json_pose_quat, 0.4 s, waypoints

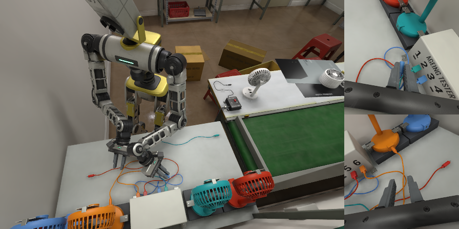R 502 93 92, 75 8 -65, 10 -99 0, 27. L 459 329 91, 12 72 -69, 99 -7 10, 10. Base. Camera 618 397 885, -53 -17 -83, -34 94 2
{"right": {"position": [0.502, 0.093, 0.092], "rotation": [0.022, -0.907, -0.047, -0.417], "gripper": 0.027}, "left": {"position": [0.459, 0.329, 0.091], "rotation": [0.235, -0.659, -0.640, -0.317], "gripper": 0.010}, "base": [0.000, 0.000, 0.000]}

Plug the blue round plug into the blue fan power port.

{"right": {"position": [0.502, 0.094, 0.091], "rotation": [0.020, -0.908, -0.046, -0.417]}, "left": {"rotation": [0.234, -0.660, -0.640, -0.317], "gripper": 0.000}, "base": [0.023, -0.002, -0.170]}
